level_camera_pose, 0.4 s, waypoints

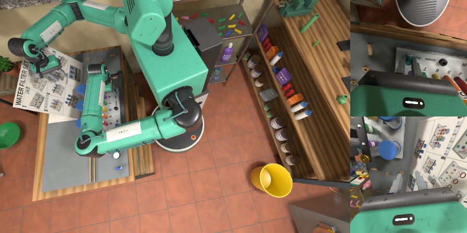R -615 709 459, 0 100 0, -89 0 -45, 37. L -392 865 458, 0 100 0, 16 0 -99, 16. Base. Camera 1836, -1 95 31, 100 1 0
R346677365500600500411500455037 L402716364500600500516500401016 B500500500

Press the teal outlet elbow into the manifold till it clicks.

L402721364501600500516500401007
